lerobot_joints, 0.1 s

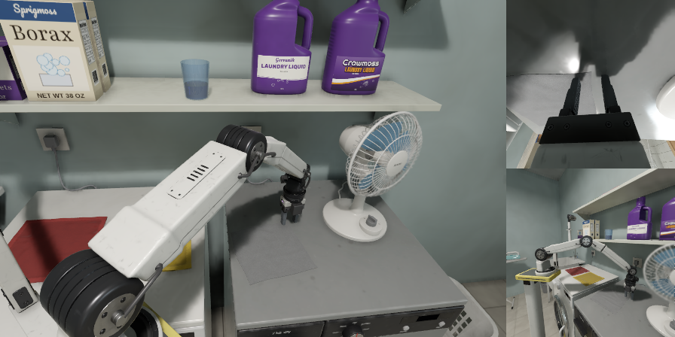R joints -3 69 59 1 53 -54, 701 33 19, -2 1 -100, 83 -55 -2, 32. Camera 40 -282 643, 70 50 -52, 60 -80 5
{"j1.pos": -2.9, "j2.pos": 69.2, "j3.pos": 58.7, "j4.pos": 1.1, "j5.pos": 53.1, "j6.pos": -54.2, "grip.pos": 47}

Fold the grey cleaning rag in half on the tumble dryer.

{"j1.pos": -2.9, "j2.pos": 70.1, "j3.pos": 58.1, "j4.pos": 1.1, "j5.pos": 52.7, "j6.pos": -54.3, "grip.pos": 42}
